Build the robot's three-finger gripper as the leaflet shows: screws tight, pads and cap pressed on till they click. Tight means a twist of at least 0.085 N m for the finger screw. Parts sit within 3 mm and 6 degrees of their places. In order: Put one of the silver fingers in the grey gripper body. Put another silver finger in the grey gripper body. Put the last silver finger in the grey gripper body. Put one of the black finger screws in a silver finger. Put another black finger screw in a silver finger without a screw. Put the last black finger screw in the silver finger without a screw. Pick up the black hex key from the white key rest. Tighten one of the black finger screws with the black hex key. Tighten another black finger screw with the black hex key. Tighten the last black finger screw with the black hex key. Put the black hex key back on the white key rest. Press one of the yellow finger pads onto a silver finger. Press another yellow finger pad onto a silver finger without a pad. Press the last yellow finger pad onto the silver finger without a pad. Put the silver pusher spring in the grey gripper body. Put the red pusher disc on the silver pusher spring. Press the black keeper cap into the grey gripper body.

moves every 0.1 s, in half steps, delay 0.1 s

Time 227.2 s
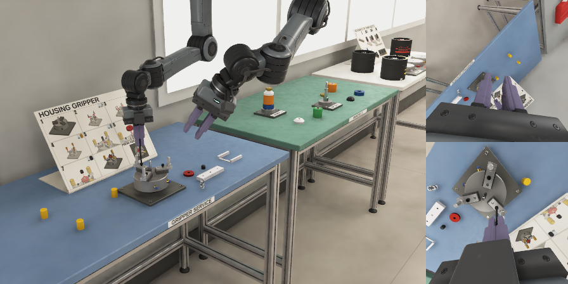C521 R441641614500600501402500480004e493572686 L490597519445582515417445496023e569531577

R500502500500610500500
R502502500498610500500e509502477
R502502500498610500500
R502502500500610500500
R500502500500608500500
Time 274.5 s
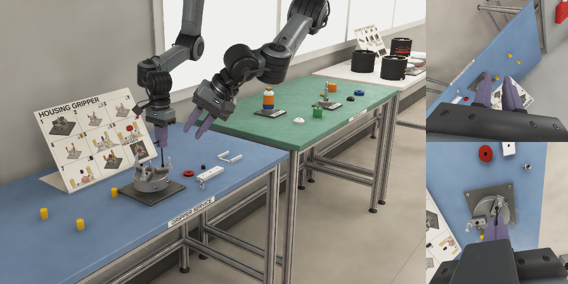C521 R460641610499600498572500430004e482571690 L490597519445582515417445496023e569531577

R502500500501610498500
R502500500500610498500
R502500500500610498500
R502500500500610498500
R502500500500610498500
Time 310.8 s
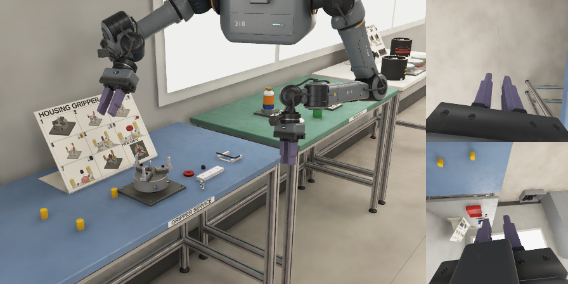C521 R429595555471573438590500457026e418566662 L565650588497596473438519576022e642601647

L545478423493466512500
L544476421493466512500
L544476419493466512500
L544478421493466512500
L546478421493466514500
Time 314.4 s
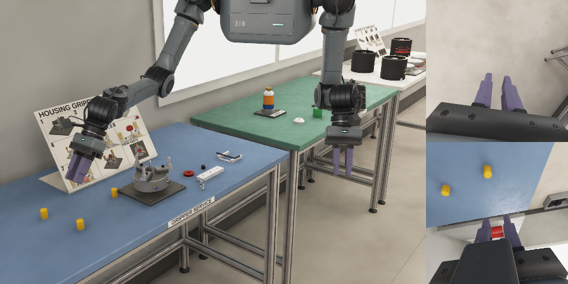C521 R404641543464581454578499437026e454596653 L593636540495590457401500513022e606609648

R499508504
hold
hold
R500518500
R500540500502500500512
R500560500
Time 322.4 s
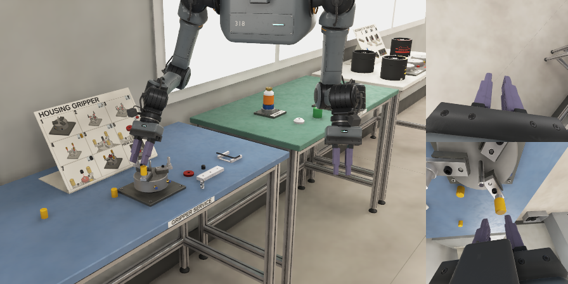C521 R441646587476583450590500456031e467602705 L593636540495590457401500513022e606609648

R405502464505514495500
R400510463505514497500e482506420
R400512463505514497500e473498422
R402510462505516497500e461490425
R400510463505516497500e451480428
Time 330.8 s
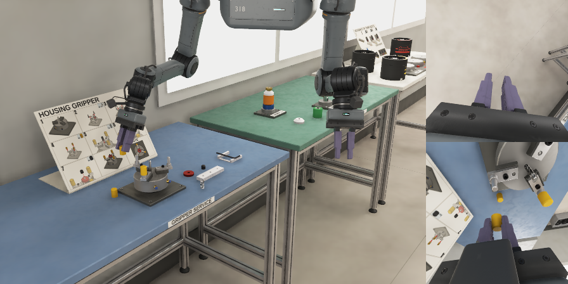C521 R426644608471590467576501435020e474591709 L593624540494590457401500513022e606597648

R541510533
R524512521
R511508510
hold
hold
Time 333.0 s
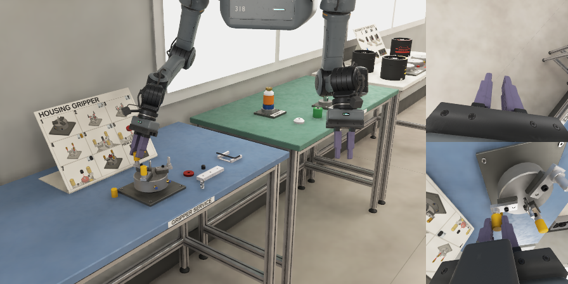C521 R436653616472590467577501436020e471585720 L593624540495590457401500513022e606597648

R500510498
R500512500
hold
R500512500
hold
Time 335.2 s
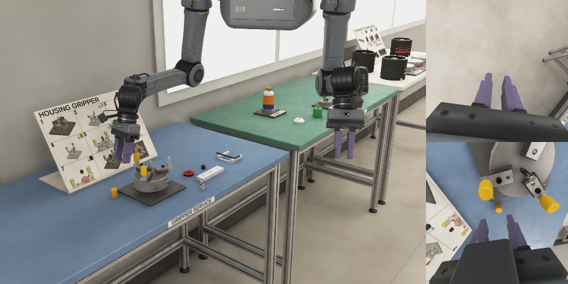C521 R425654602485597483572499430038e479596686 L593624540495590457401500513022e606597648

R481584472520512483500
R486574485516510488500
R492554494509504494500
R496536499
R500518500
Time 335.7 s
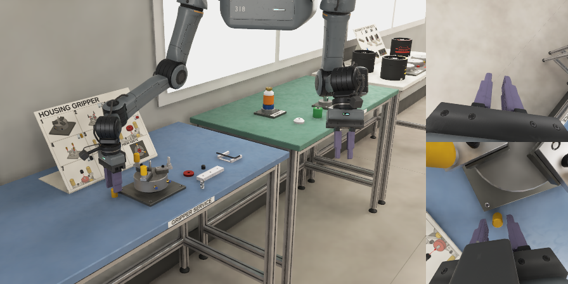C521 R419675596500600501565501424038e464592666 L593624540495590457401500513022e606597648

R500506500
hold
hold
R500500502500500500462
hold
hold
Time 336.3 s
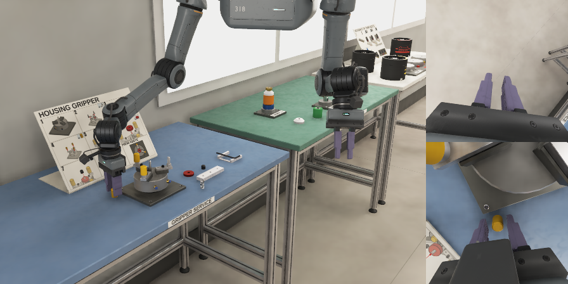C521 R419677596500600500565501424038e463591666 L593624540495590457401500513022e606597648

hold
hold
hold
R502496500
R504480499500502500500
R506462501500506500500
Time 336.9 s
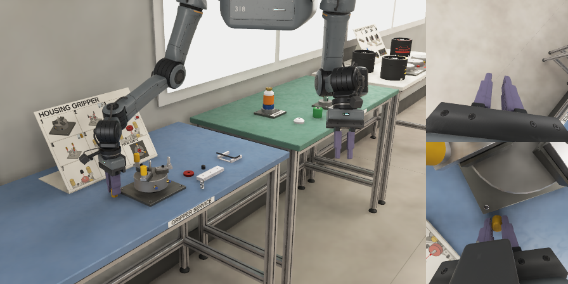C521 R420677596500600500565501424020e464592666 L593624540495590457401500513022e606597648

R518444506500518500500
R532432513500528498500
R546430518500536498500
R552430520502540500500
R559434523502540500500
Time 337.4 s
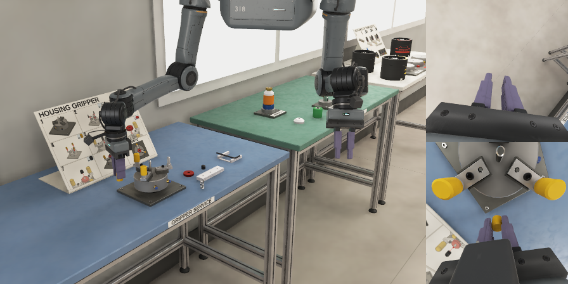C521 R426661598500600499549499413020e477595669 L593624540495590457401500513022e606597647

R565440523502540500500
R575454527502540500500e562504542
R581468529500538500500e553500557
R586482532500538500500e544498561
R584492531500538498500e536496561
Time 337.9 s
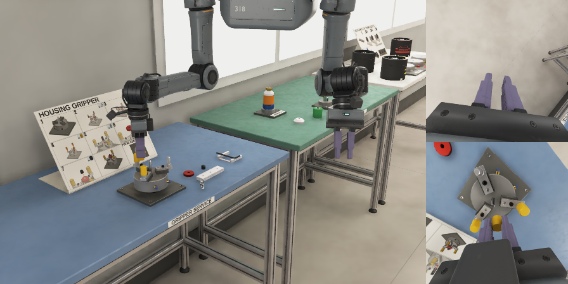C521 R445646605499600500513500401020e495597679 L593624540495590457401500513022e606597647

R575498527500534498500
R561502522500528498500
R543506514500518500500
R527508510500508500500
R512504505
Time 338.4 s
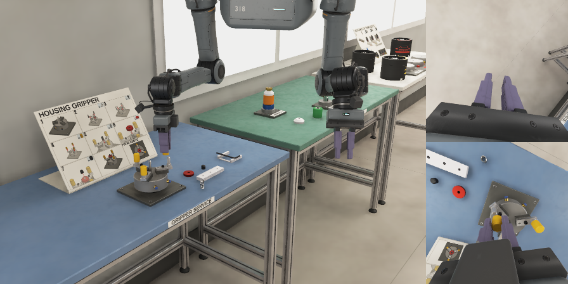C521 R463646611500600500485499401020e500596694 L593624540495590457401500513022e606597648

R504502501500502498500
hold
hold
hold
R498500499502500501500
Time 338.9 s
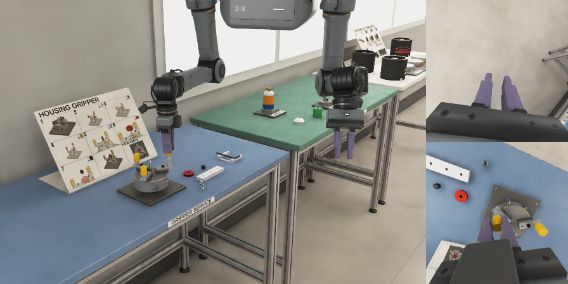C521 R465647612500600499483499401020e501595695 L593624540495590457401500513022e606597648

R497502497
R498506499
R500510500
R500512500
R500512500
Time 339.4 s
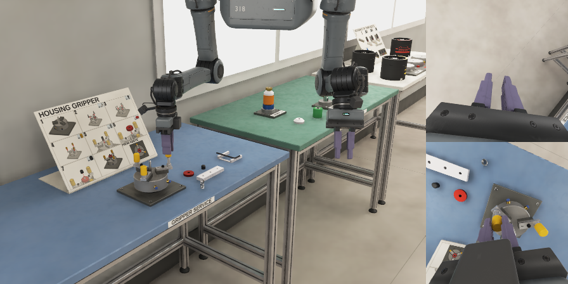C521 R465648612500600500483500401020e500596694 L593624540495590457401500513022e606597648

R500510500
R500516500
R500520500
R500524500
R500514500
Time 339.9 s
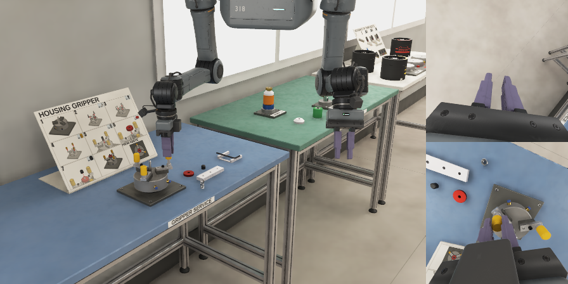C521 R465651612500600501483501401020e499596695 L593624540495590457401500513022e606597648

R500510500
R500510500
R500510500
R500512500
R500512500
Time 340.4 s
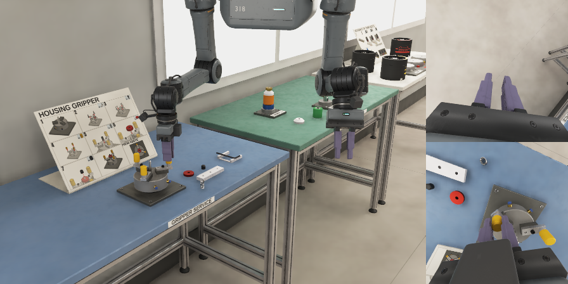C521 R465654612500600500483500401020e498596695 L593624540495590457401500513022e606597648

R500512498
hold
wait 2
R500506500
R498500500500500500515
R498500500502500500511
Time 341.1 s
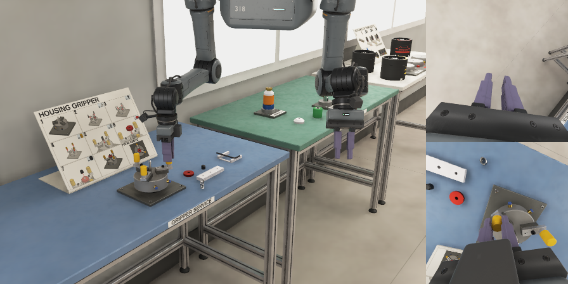C521 R465654612500600500483500401020e498596696 L593624540495590457401500513022e606597648

hold
hold
hold
hold
R502496500
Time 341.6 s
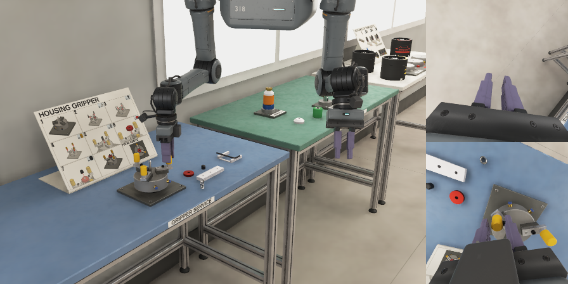C521 R464654612500600501483501401031e498596695 L592624540495590457401500513022e606597648

R506478499
R516464498500500500503
R545472497500504500500
R569490495500510500500
R577524495500512500500
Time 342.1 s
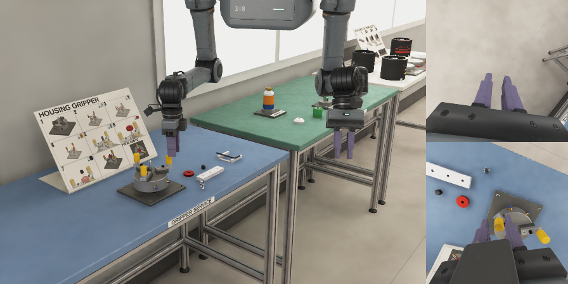C521 R471649611500600501481501402031e499595696 L593624540495590457401500513022e606597648

R575554494500512500500
R566574494500512500500
R556580494498512500500
R542576496498512499500
R531566499500508498500
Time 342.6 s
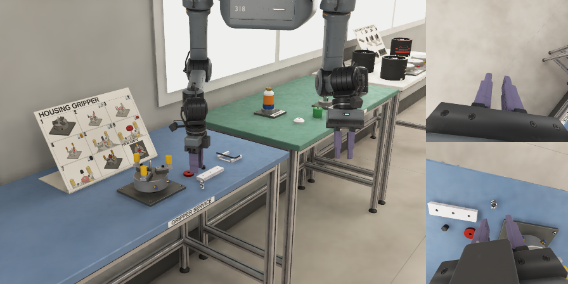C521 R489665610499600501469500405034e489595699 L593624540495590457401500513022e606597648

R518548498500504498500
R508530498
R504516499
hold
hold
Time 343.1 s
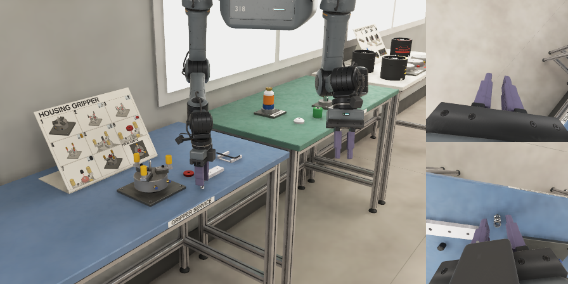C521 R493675609500600501466501406034e488596696 L593624540495590457401500513022e606597648

hold
hold
R500500500498500500466
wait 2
R502500500
hold
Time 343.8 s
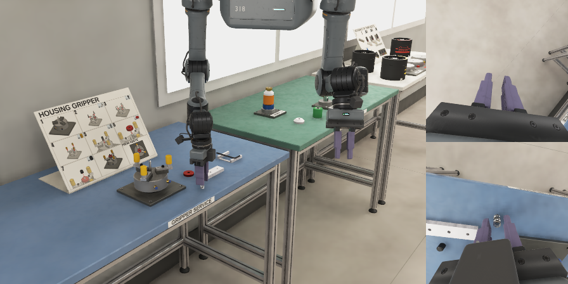C521 R493675609500600500466500406020e487596697 L593624540495590457401500513022e606597648

hold
R498496500
R494478499500502500500
R489456499500504500500
R475434498500510500500
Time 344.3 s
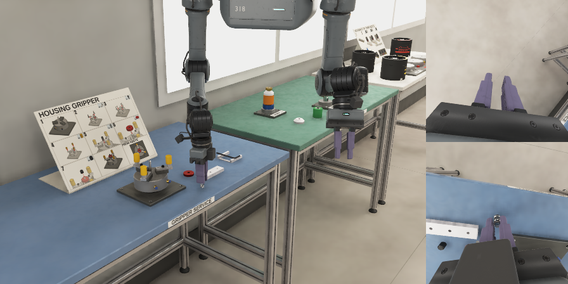C521 R493673609500600500466500406013e488596697 L593624540495590457401500513022e606597648

R460418497502514500500
R450410496502518500500
R443410495500520502500
R433418494500520502500
R420432493502518500500e509504471
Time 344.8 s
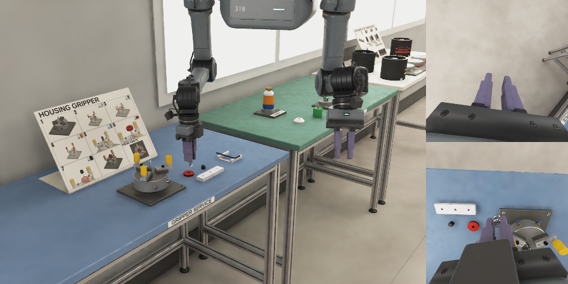C521 R482651609500600500453500412013e494595698 L593624540495590457401500513022e606597648

R407460492502518500500e501506463
R399488490500518502500
R405506492500518502500
R422514492500514500500
R450520496500508500500
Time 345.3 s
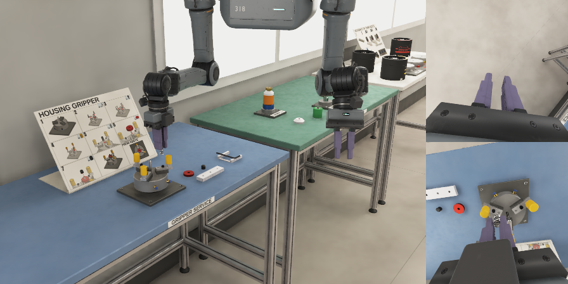C521 R457642607500600500438500421013e495597688 L593624540495590457401500513022e606597648

R475522498
R490514500
hold
hold
hold
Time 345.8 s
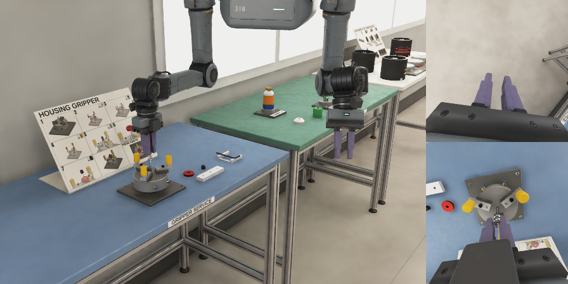C521 R449646606500600500436500423013e493597685 L593624540495590457401500513022e606597648

hold
R500502498
R498504499498500500500
R498506499
R500510500
R502510500
R500512500
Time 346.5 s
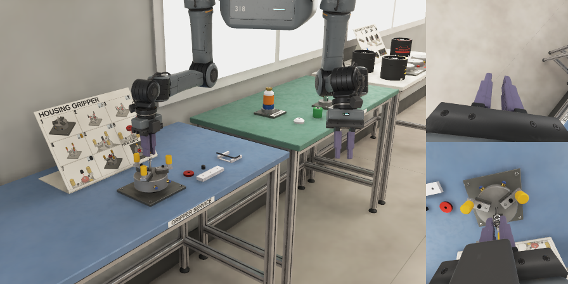C521 R449647606500600500436500423013e494597685 L593624540495590457401500513022e606597648

R500512500
R500512500
R500512500
R500510500
R500510500
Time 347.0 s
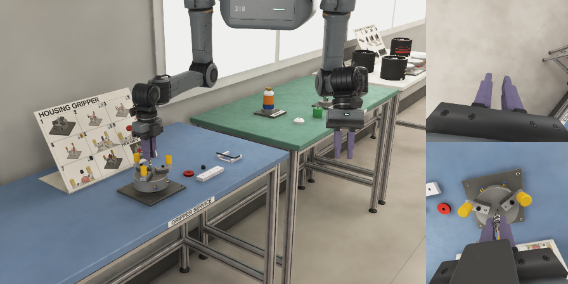C521 R449651606500600500436500423013e494597685 L593624540495590457401500513022e606597648

R500512500
R500512500
R500510500
R500510500
R500512500
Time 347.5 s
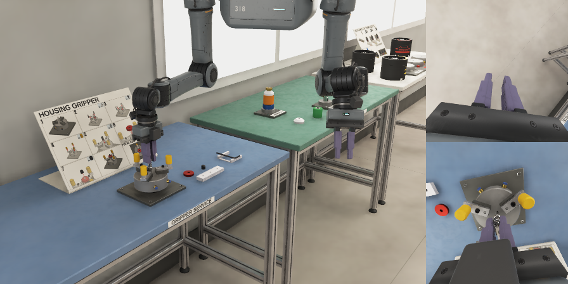C521 R449653606500600500436500423013e493597686 L593624540495590457401500513022e606597648

R500512500
R500510500
R500510500
R500512500
R500512500
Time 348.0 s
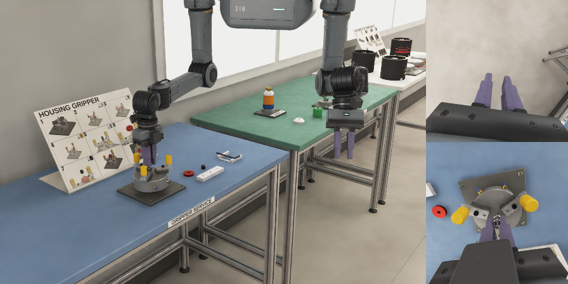C521 R449657606500600500436500423013e493597686 L593624540495590457401500513022e606597648

R500510500
R500510500
R500510500
hold
hold
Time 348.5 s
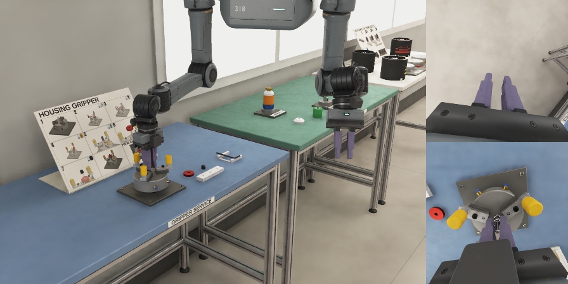C521 R449659606500600500436500423013e493597685 L593624540495590457401500513022e606597648

R500500500
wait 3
R500500500500500500515
R500500500500500500512
hold
hold
R500494500
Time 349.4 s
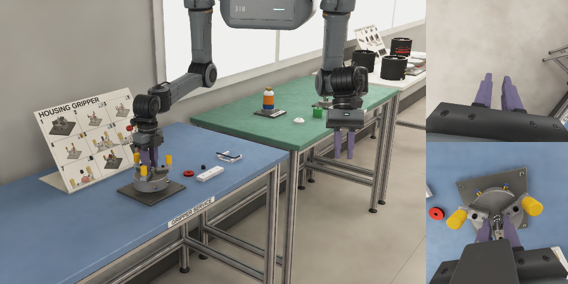C521 R449659606500600499436500423025e493597686 L593624540495590457401500513022e606597648

R500474500
R502454500
R502440500
R501438498500500500533
R501452498
